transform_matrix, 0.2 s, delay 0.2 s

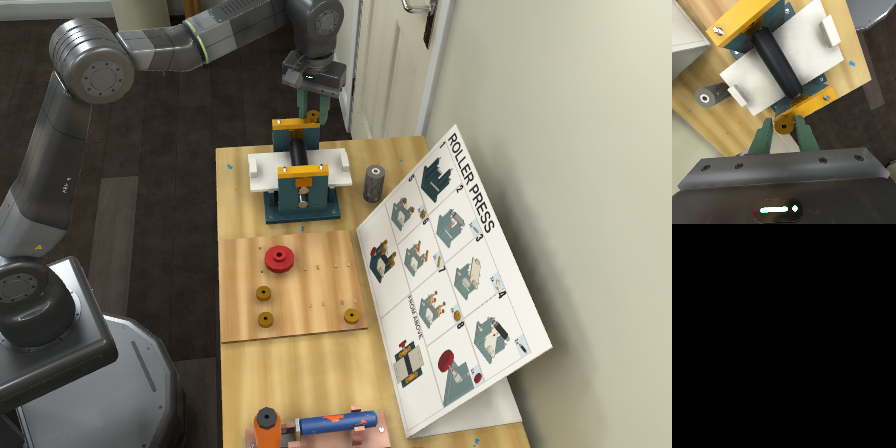R 677 -46 148, 0 0 -100, -63 78 0, 32. Base. Camera 198 -833 937, 37 52 -77, 85 -52 5
matrix: -0.780 -0.626 -0.001 0.677 -0.626 0.780 0.000 -0.046 0.001 0.001 -1.000 0.148; gripper: 0.032
base: 0.000 0.000 0.000

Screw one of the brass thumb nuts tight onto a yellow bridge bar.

matrix: -0.366 -0.931 -0.002 0.677 -0.931 0.366 -0.001 -0.046 0.002 0.002 -1.000 0.148
